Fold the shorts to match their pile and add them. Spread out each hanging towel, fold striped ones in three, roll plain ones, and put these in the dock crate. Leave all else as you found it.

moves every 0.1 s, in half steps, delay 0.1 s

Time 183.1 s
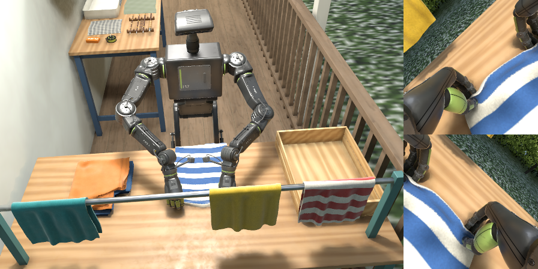C541 R469823506505600502523501403014t515525623i521553626m504555625r487547622l472551610e407750579 L514821507495600502512499599005t514465625i521444626m504446626r487447622l472451610e566768592

Ri500494498m500495500 L500508506t501498500i500506500m500502499r500505500
Rm500495500 Li500507499r500505500
Rm500495500 L500508506t500495499i500505499m501504498
Rt500508500m500499500 Lt501480494i499511496m501508497
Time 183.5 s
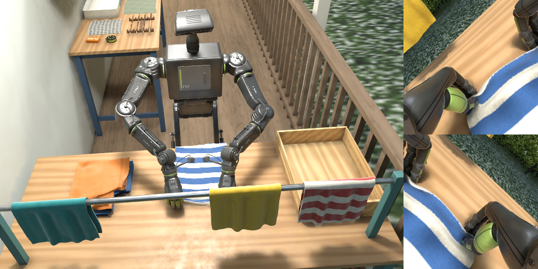C541 R469823506505600502523501403009t515524623i521548624m504549625r487547622l472549610e407750579 L514821507495600502512499599004t515466625i521447626m504447626r487452622l472451609e566768592

Rt502523495i499492497m500497498 Lt503466486i498517492m501512495
Rt503536487i498484492m501493495 Lt505457477i498523488m501514492
Rt504538483i497480490m501490494
R498508501t504536483 Li494521489
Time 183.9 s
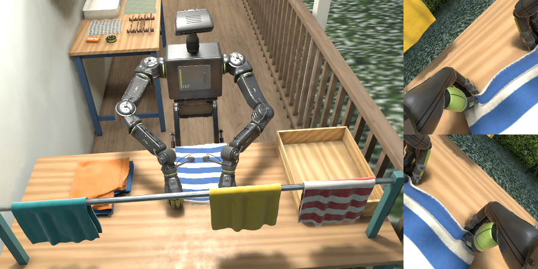C541 R469823506505600503523501403001t515531623i521548625m505548624r487547622l472549610e407750579 L514821507494600502512499599000t514461625i522447626m503449626r487453622l472451609e566769592

Rt504536483i497479489m500489495 Li497523489m502513493
Rt504537483m499488495
hold
Rt504538482
